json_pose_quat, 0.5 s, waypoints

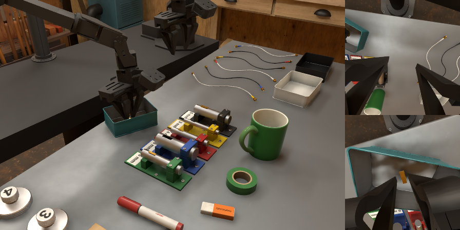R 346 -72 26, 10 1 -100, -12 99 0, 21. L 348 127 157, 6 4 -100, 3 100 4, 50. Camera 885 -531 476, -55 64 -54, 76 65 1
{"right": {"position": [0.346, -0.072, 0.026], "rotation": [0.050, -0.060, 0.997, 0.002], "gripper": 0.021}, "left": {"position": [0.348, 0.127, 0.157], "rotation": [0.031, 0.015, 0.999, 0.018], "gripper": 0.050}}

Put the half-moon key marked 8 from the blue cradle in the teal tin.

{"right": {"position": [0.345, -0.087, 0.103], "rotation": [0.051, -0.058, 0.997, 0.003], "gripper": 0.047}, "left": {"rotation": [0.033, 0.014, 0.999, 0.017]}}
